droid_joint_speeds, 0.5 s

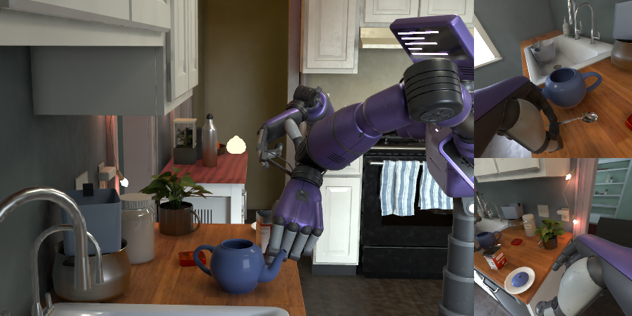R joints 78 37 -58 117 -107 66 -112, 675 7 194, -21 58 -79, 94 34 0, 62, tips 26 21 217, 26 143 220, 11 76 130, -17 70 116, -37 68 104. L joints -39 123 31 126 -112 90 -15, 657 613 32, 34 4 -94, 11 -99 -1, 0, tips 29 -68 195, 32 -92 198, 12 -77 116, -17 -73 104, -38 -71 94. Torso joints 404. Camera 495 2158 608, 16 -97 -18, -99 -16 1

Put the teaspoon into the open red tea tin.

[0.00, 0.00, 0.00, 0.00, 0.00, 0.00, 0.00, 0.63, 0.000, 0.000, 0.000, 0.000, 0.000, 0.000, 0.000, 0.000, 0.000, 0.000, 0.000, 0.000, 0.000, 0.000, 0.000, 0.14, 0.13, -0.04, 0.04, -0.03, 0.09, -0.45, 1.00, -0.001, -0.003, 0.001, -0.001, 0.004, -0.002, 0.000, -0.002, -0.008, -0.002, -0.002, -0.008, -0.001, -0.003, -0.006, 0.000]
